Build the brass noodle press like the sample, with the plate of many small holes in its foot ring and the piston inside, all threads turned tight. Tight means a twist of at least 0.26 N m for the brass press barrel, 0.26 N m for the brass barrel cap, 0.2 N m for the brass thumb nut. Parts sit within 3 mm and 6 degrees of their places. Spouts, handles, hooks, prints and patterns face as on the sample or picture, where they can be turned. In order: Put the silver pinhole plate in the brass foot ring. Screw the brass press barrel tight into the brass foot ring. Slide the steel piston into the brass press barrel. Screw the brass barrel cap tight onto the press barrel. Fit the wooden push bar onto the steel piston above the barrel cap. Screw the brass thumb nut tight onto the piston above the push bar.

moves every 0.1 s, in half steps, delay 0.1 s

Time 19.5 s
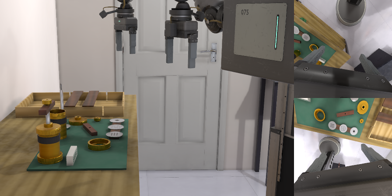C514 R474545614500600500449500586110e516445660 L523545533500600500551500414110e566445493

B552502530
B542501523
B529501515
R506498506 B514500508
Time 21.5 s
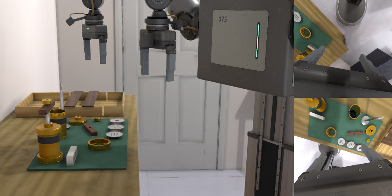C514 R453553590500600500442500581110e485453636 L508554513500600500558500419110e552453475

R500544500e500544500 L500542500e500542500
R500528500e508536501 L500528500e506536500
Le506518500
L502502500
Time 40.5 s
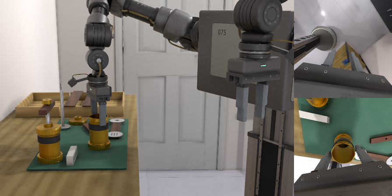C514 R458600567500600500454500589075e455493616 L558561448500600500417500444043e608473415

R500498502500454500500e500502500
R500500500500410500500
R500500500500386500500
R500500500500382500500e500500496
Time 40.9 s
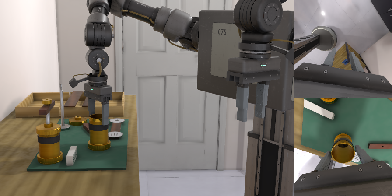C514 R458600567500600500429500570075e455493616 L559561448500600500417500444043e608473415

R500500500500382500500
R500500500500382500500
R500500500500380500500
R500500500500380500500e500500496
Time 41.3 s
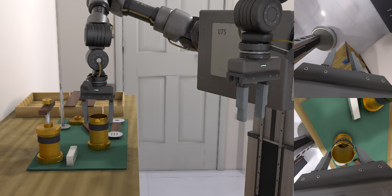C514 R458600567500600500400500494075e455492615 L558561448500600500417500444043e608473415

R500500500500382500500
R500500500500382500500
R500500500500382500500
R502500500500382500500
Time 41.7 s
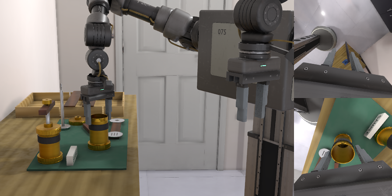C514 R458600567500600500438500421075e455491615 L558561448500600500417500444043e608473415

R500500500500380500500e500500498
R500500500500380500500
R500500500500382500500
R500500500500382500500
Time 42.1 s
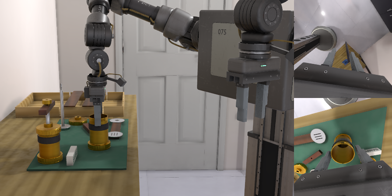C514 R458600567500600500528500404075e456490613 L558561448500600500417500444043e608473415

R500500500500380500500
R500498500500380500500e502498502
R500498500500380500500
R502500502500382498500
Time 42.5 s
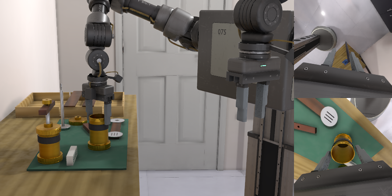C514 R458600567500600500586500449075e456489613 L559562448500600500417500444043e608473415

R500500502500382498500
R500500500500382500500
R500500498500382500500e500498498
R500500500500380500500
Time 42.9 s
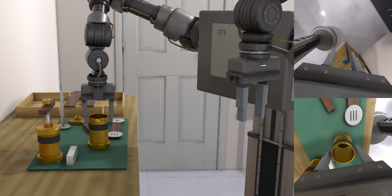C514 R458600567500600500592500540075e457488612 L558561448500600500417500444043e608473416

R500500500500382500500
R500500500500382500500
R500500500500382498500
R500500500500390498477e500498500
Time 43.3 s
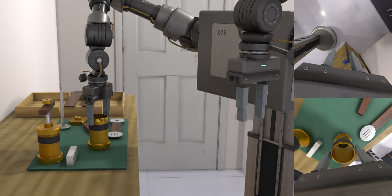C514 R458600567500600500531500595075e457487611 L558561448500600500417500444043e608473416

R500500500500428500500
R502500500500470500500
hold
R500500500500500500500
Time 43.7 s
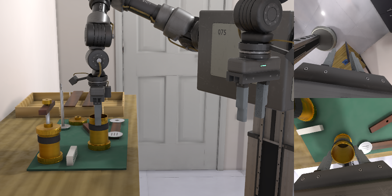C514 R458600567500600500489500599064e457487611 L558561448500600500417500444043e608473415

hold
hold
hold
R500504500500548500500
R500508500500594500500
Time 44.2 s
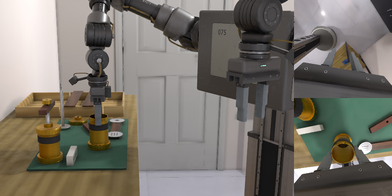C514 R458600567500600500491500600064e457487611 L559561448500600500417500444043e608473415

R500508500500618500500
R500508500500620500500e494514506
R500508500500622500500e494516506
R500508500500620500500
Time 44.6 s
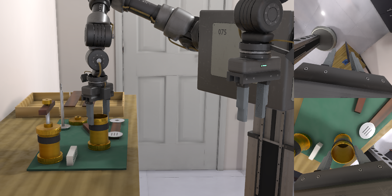C514 R458600567500600500566500575064e457488611 L559561448500600500417500444043e608473415

R500508500500620502500
R500508500500620502500
R500508500500620500500
R500508500500620500500e496514504
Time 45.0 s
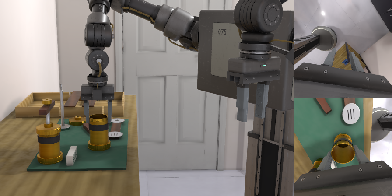C514 R458600567500600500600500500064e456489612 L559561448500600500417500444043e608473415

R500508500500620502500e496514502
R500508500500618500500e496512502
R500508500502620500500e496508500
R500508500502620500500e496508500
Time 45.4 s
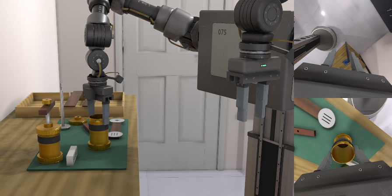C514 R458600567500600500567500426064e456490614 L559561448500600500417500444043e608473415

R500508500502620500500e496508500
R500508500502620500500e494510498
R500508500502620500500
R500508500502622500500
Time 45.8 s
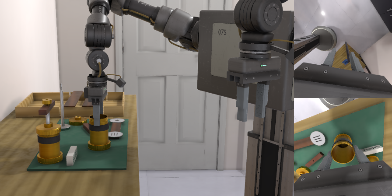C514 R458600567500600500488500401064e455491614 L559561448500600500417500444043e608473415

R500508500502620500500
R500508500502620500500
R500508500502618500500e496510500
R500508500500618500500e496514502
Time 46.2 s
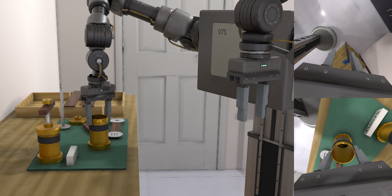C514 R458600567500600500418500443064e455492615 L559561448500600500417500444043e608473415

R500508500500622500500e496512502
R500508500500620500500e496510498
R500508500500620500500e496510500
R500508500500620500500e496510500
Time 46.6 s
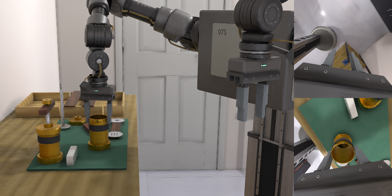C514 R458600567500600500403500524064e455493615 L559561448500600500417500444043e608473415

R500504500500620500500e498508502
R500502500500612500511
R500500500500572500500
R500500500500530500500
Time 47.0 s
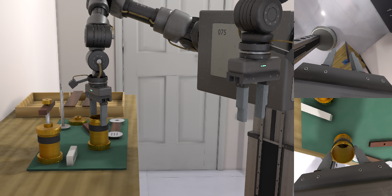C514 R458600567500600500449500586064e455494616 L559561448500600500417500444043e608473415

hold
R500500500500492500500
R500500500500452500500
R500500500500410500500
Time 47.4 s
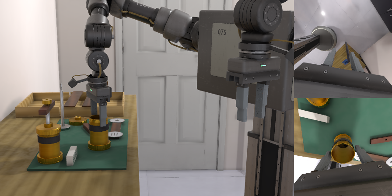C514 R458600567500600500449500586075e455494616 L558561448500600500417500444043e608473415

R502500500500386500500e500498498
R502500500500382500500
R500500500500382500500
R500500500500382500500
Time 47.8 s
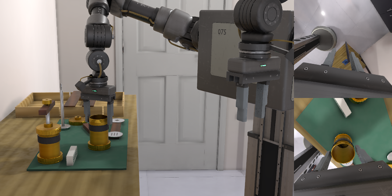C514 R458600567500600500403500524075e455494616 L558561448500600500417500444043e608473415

R500498500500382500500e502496498
R500498500500380500500
R500500500500380500500
R500500500500380500500e500498496
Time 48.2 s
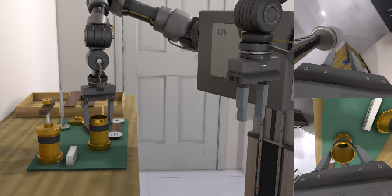C514 R458600567500600500417500444075e455492615 L558561448500600500417500444043e608473415

R500500500502382500500
R500500500500382500500
R500500500500380500500
R500500500500382500500e500500500
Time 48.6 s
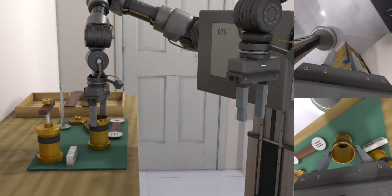C514 R458600567500600500487500401075e455491614 L558561448500600500417500444043e608473415

R500500500500380500500
R500500502500382500500
R500500500500382500500
R502500500500382500500
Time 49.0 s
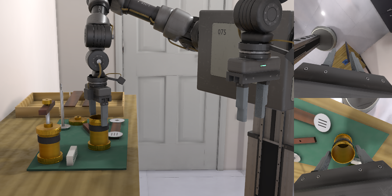C514 R458600567500600500565500424075e456490613 L558561448500600500417500444043e608473415

R500500500500380500500e500498500
R500500500500380500500
R500500500500382500500
R500500500500382500500
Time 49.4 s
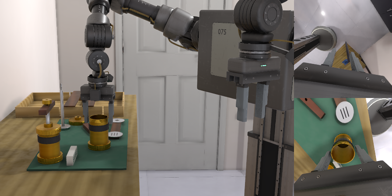C514 R458600567500600500600500499075e456490613 L558561448500600500417500444043e608473415

R500498500500382498500e502498498
R500498500500382498500
R500500500500380500500
R500500500500380500500
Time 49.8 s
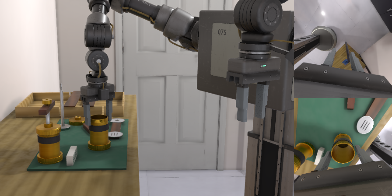C514 R458600567500600500567500574075e456488612 L559562448500600500417500444043e608473415

R502500500500380500500e500498496
R500500500500390500477
R500500502500430500500
R500500502500470500500
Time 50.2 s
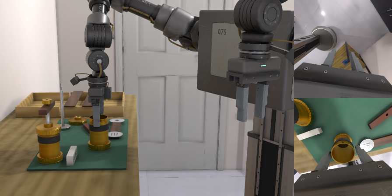C514 R458600567500600500494500600075e456488611 L558561448500600500417500444043e608473415

hold
R500500500
hold
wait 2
R500504500500548500500
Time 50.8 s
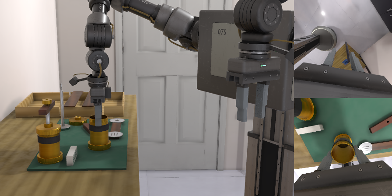C514 R458600567500600500488500599064e457487611 L559561448500600500417500444043e608473415

R500508500500598500500
R500508500500622500500
R500508500500624500500e496514506
R500508500500624500500e496516506
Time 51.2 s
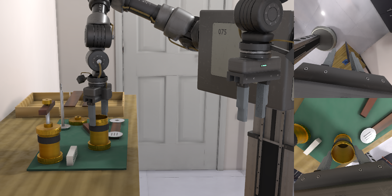C514 R458600567500600500551500586064e456488611 L559561448500600500417500444043e608473415

R500508500500626500500e496514504
R500508500500624500500e496512502
R500508500500624500500e496512502
R500508500500626500500e496510502
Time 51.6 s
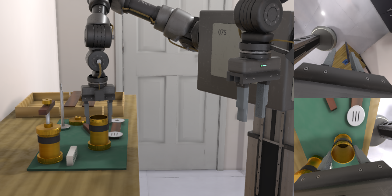C514 R458601567500600500599500516064e456489612 L559561448500600500417500444043e608473415

R500508500500626500500e496510500
R500508500500624500500e496512500
R500510500500624500500e496512500
R500514500502624500500e494514498
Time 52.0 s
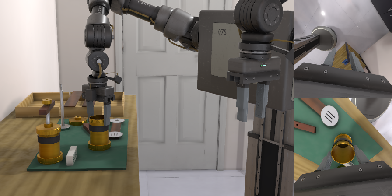C514 R458601567500600500575500434064e456491613 L559561448500600500417500444043e608473415

R500518500502624500500e492518497
R500522500502624500500
R500526500502626500500
R500530500502626500500
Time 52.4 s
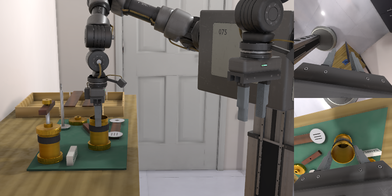C514 R458601567500600500498500400064e455492614 L559561448500600500417500444043e608473415

R500534500502624500500
R500534500502624500500e488528495
R500534500500622500500
R500534500500624500500
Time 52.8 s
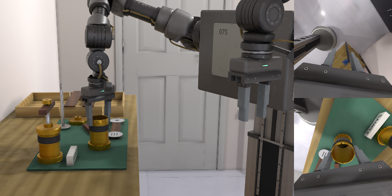C514 R458601567500600500422500437064e455493615 L559561448500600500417500444043e608473415

R498534502500622500500
R496534504500594500500
R494534504500562500500
R494534506500532500500
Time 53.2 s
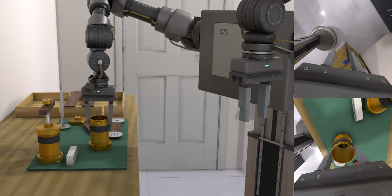C514 R459601566500600500400500507065e454494614 L560561448500600500417500444043e608473415

R494534506500514500500
hold
hold
R496516506
R496502506500504500516e500504506
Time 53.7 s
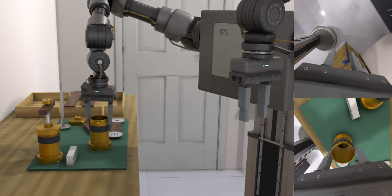C514 R459601566500600500401500512064e455494615 L560561448500600500417500444043e608473415

R496500506
hold
R502498500
R502494498
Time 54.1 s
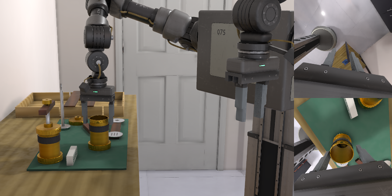C514 R458601567500600500401500513080e455494616 L558561448500600500417500444043e608473415

R500488498500496500500
R498476500500490500500
R491454509500478500500
R482434521500468500500
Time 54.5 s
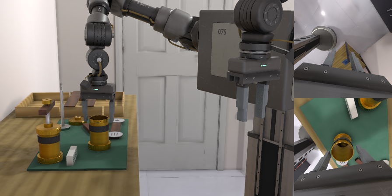C514 R457597567500600500400500509080e456491618 L558561447500600500417500444043e608473415

R467438544500462500500
R447452564502460500500
R434466579502460500500e527506576
R430474581500460500500
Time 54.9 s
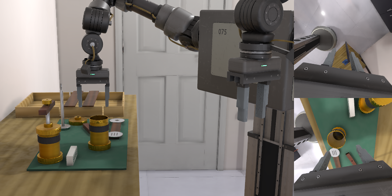C514 R451586575500600500401500485080e461487628 L559561447500600500417500444043e608473415

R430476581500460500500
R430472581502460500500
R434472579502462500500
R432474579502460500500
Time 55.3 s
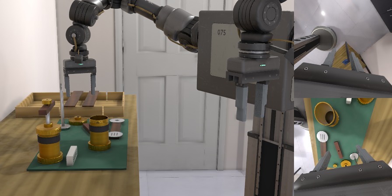C514 R437581591500600499409500458080e466488641 L558561448500600500417500444043e608473416

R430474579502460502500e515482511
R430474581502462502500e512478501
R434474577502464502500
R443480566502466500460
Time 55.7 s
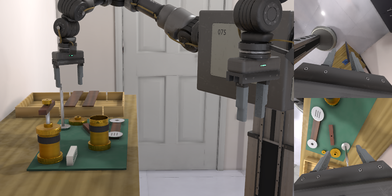C514 R423575608500600500424500435080e469486644 L558561448500600500417500444043e608473415

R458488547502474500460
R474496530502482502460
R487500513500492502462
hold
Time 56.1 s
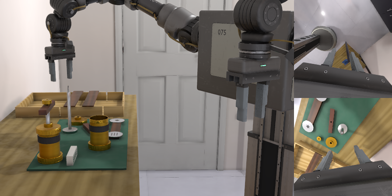C514 R414572618500600500438500421061e469485642 L558561448500600500417500444043e608473415

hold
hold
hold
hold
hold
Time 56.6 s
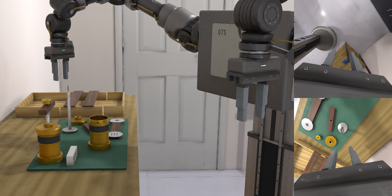C514 R413573619500600500439500421037e469485642 L558561448500600500417500444043e608473415

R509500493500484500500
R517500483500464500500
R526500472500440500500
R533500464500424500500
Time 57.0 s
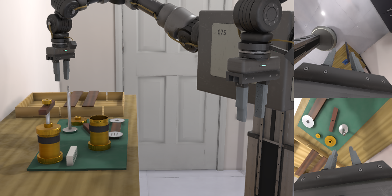C514 R416573617500600500453500412037e469484643 L558561448500600500417500444043e608473415

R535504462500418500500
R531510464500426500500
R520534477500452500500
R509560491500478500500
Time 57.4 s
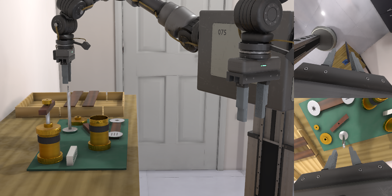C514 R422574609500600500505500400037e471480641 L559561448500600500417500444043e608473415

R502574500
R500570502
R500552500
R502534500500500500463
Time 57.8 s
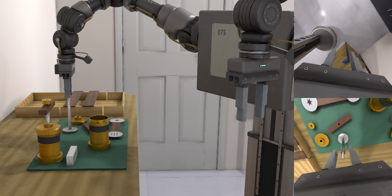C514 R422589609500600500510500400037e466488641 L558561448500600500417500444043e608473415

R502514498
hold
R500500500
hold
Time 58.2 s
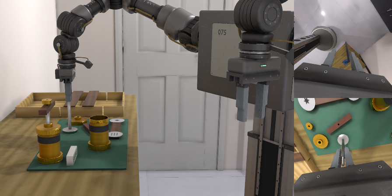C514 R423591609500600500510500400012e466489641 L559561448500600500417500444043e608473415

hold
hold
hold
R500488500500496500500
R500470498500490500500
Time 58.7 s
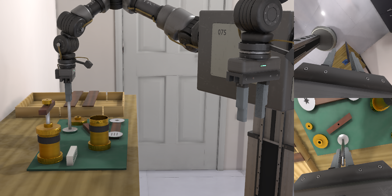C514 R423591609500600500511500401012e466489641 L558561448500600500417500444043e608473415

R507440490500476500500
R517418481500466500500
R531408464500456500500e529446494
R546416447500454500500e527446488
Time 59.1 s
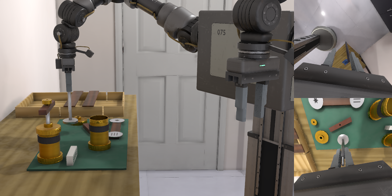C514 R426577605500600500532500405012e471480640 L558561448500600500417500444043e608473415

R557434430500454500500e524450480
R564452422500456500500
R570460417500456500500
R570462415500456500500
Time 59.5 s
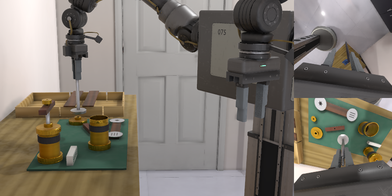C514 R436566592500600500557500418012e474472637 L558561448500600500417500444043e608473415

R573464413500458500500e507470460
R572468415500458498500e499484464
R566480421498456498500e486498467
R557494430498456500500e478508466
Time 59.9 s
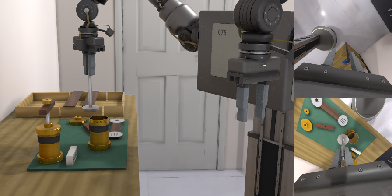C514 R451560575500600501580501439012e476466629 L559562448500600500417500444043e608473416

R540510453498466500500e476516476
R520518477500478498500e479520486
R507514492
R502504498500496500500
